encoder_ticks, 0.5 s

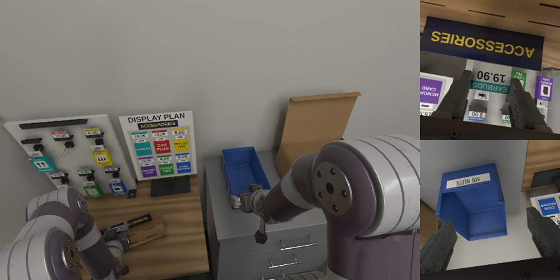R joints 0 -12 36 140 0 -20 0, 370 -188 1049, 61 0 -80, 0 100 0, 94. L joints 20 33 72 91 -8 -73 -2, 423 289 855, 83 16 -54, -20 98 -1, 49. Torso joints 765. Base. Camera 24 -11 1646, 73 -10 -68, -14 -99 0
2047,1908,2453,3636,2046,1818,2050,94,2274,2423,2871,3081,1960,1214,2024,49,765,0,0,2048

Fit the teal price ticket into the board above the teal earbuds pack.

2046,1908,2453,3636,2048,1818,2048,94,2441,2254,2710,3166,1695,1402,2092,47,765,0,0,2048
